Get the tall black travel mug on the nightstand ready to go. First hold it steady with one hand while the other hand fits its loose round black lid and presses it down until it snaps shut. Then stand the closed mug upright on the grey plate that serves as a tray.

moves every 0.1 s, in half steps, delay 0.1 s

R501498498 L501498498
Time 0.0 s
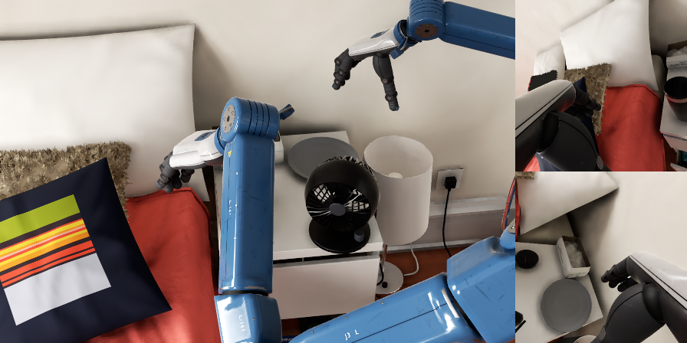C540 R563759633500600500422501563136t521485675i530648677m506649678r482650673l460647646e696722609 L471744527500600500578500437136t521515675i530352677m506351678r482350673l460353646e497737409

R497496497t500503501i500497501m500496500r500496500l500497501 L501500498503498499500t500497501i500503501m500504500r500504500l500503501
R491496495500496500500t500507501i500493501m500493500r500493500l500495503 L503504499507496498500t500496501i500505501m500505500r500505500l500503502
R482496491500494500500t500510501i500490501m500490500r500491500l500493504 L506512500512494496500t500495501m500505500r500505500
R475498488499492502500t500506500i500495500m500495500r500495500 L509518504517492494500t500496501i500505500m500505500r500505500
R463498484497486501500t500504500i500497500m500495500r500496500l500499501 L513526505524488492500i500501500m500501500r500505500l500502501
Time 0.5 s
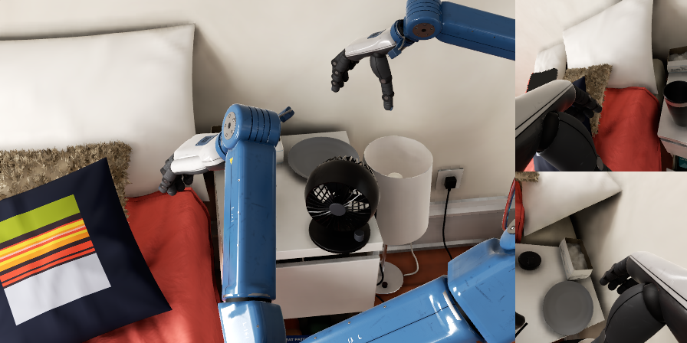C540 R560758632500600499419501559123t521494677i530639678m506640678r482641673l460640650e693723609 L473747528503600509581503441131t522510677i530358678m506357678r482357673l460356648e500742406

R453498482497482501500t500509501i500496500l500499501 L517532506529486492500t500488502i500505501m500503500r500503500l500504502
R444496479497482501500t500501500i500499500m500499500 L517534506530484490500t500499500i500501500l500499499
R440496477497480501500m500499500r500499500 L516532508530484488500t500498500i500502500l501500500
R438496476497478503500 L516532508531484491500t500487501i500508501m500505500l500501501
R438496476497478503500 L517534506531484491500t500502499i500499500m500501500l500497499
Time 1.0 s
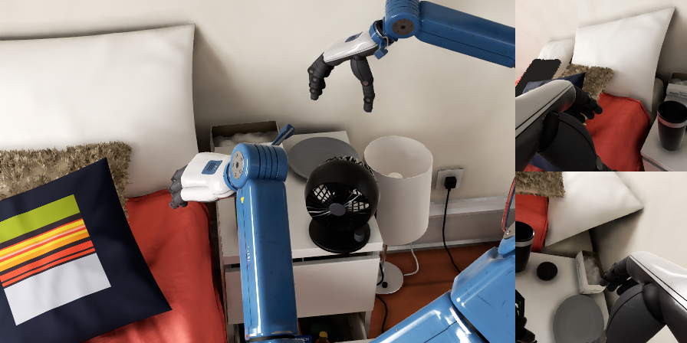C540 R544759627501600496410503543119t521496677i530637678m506637678r482638673l460638650e679726609 L477756532509593536589509455118t522501678i530363679m506361678r482359673l460358648e514755397

R436498476497478503500 L519534507531484491500t500498500i500502500m500502500l500499499
R436498476499478504500 L518534509531484491500t500509498i500495499m500498500l500502501
R436498478499478504500 L517536511531484491500t500505499m500498500
R436498478497478503500 L517536511531484491500
R436500476497478503500 L518538513532484489500
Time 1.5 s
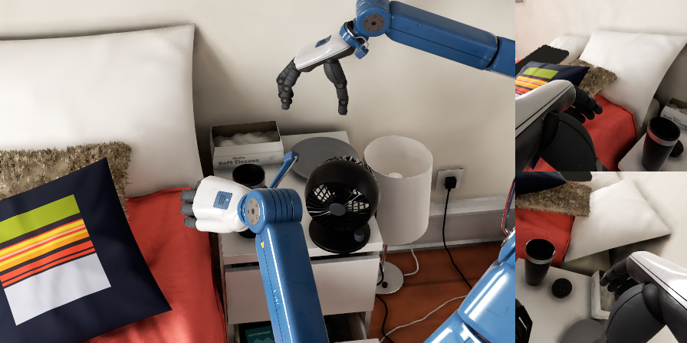C540 R528759621501600493403503524119t521496677i530637678m506637678r482638673l460638650e665727609 L481764536510580560595511469124t521506677i530361678m506361678r482359673l460359649e529766392

R438502476497478503500 L518540515532484489500
R438504476497478503500 L520542516531482491500e594544506
R438506476497480503500 L519542518531482491500e599542514
R438508476499480504500 L519546522531484491500
R438508478499480504500 L522550528531484491500
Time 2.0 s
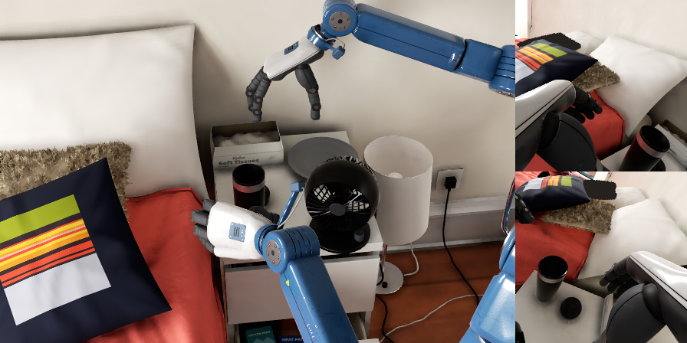C540 R509761614502599489400502500119t521496677i530637678m506637678r482638673l460638650e643727605 L486775543506556583599507487125t521507677i530360678m506360678r482359673l460360649e559780392

R439510479497480503500 L521558536530482490500e599528542
R446512479497482503500 L520566544530482490500e575518544
R455512483499486504500 L517566551524486492500e559514553
R464510486499488502500 L514560554515490495500e550512566
R474506490501492503500 L507542548508494497500e536508563
